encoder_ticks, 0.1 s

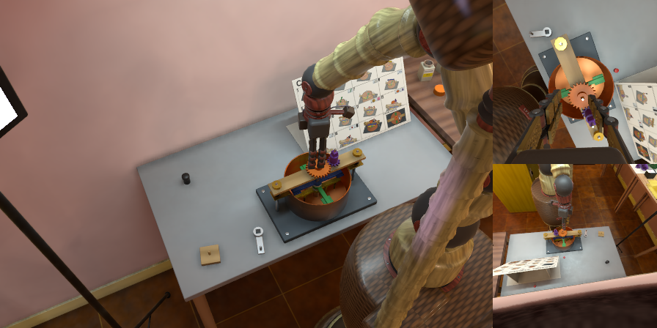R joints 1 -8 36 115 0 37 -58, 427 -6 1054, -1 -1 -100, 85 -53 0, 49. Torso joints 309. Camera -149 565 2067, 52 -31 -79, -59 -81 -7
2056,1963,2460,3351,2043,2469,1384,49,309

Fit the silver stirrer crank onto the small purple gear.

1970,1982,2471,3341,2051,2447,1451,53,309
